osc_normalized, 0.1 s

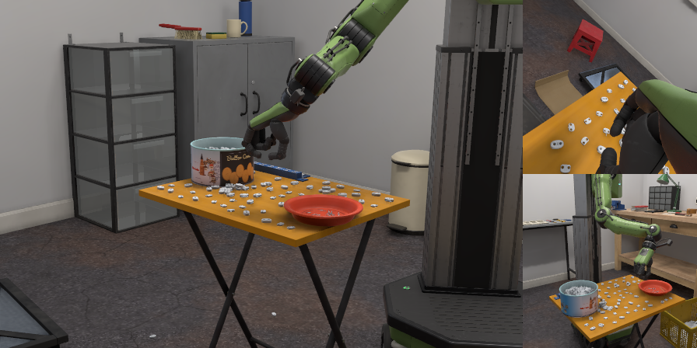R 392 -563 113, 1 -2 -100, -37 -93 2, 8, tips 17 30 105, 18 62 106, 6 43 72, -10 40 65. Base. Camera 1838 -413 444, -96 -11 -24, -11 99 1

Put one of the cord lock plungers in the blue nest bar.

[-0.041, -0.096, -0.033, -0.022, -0.025, -0.127, 0.78, 0.000, 0.000, 0.000, 0.000, 0.000, 0.000, 0.000, 0.000, 0.000, 0.000, 0.000, 0.000, 0.000, 0.000, 0.000]
